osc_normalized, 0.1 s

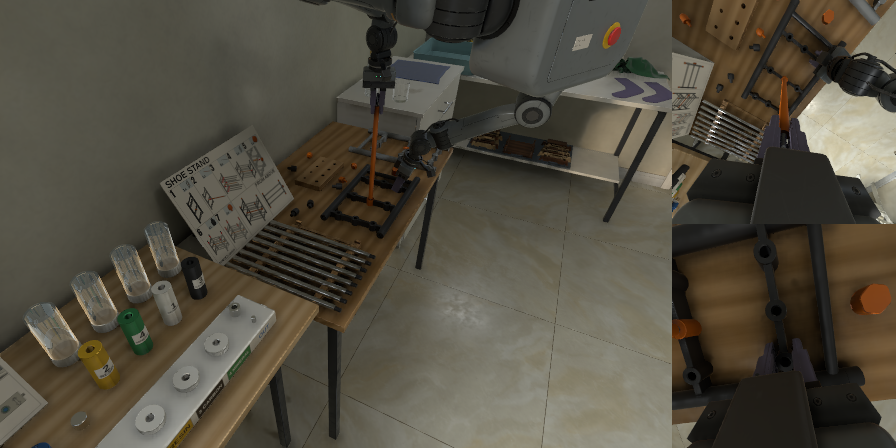R 454 -50 20, 27 16 -95, 51 -86 0, 25. L 437 90 364, 0 0 -100, -59 -81 0, 15. Base. Camera -514 846 862, 66 -42 -62, -54 -84 0

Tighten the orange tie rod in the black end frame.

[0.000, 0.000, 0.000, 0.000, 0.000, 0.000, 1.00, 0.000, 0.000, 0.000, 0.000, 0.000, -0.350, 0.81, 0.000, 0.000, 0.000]
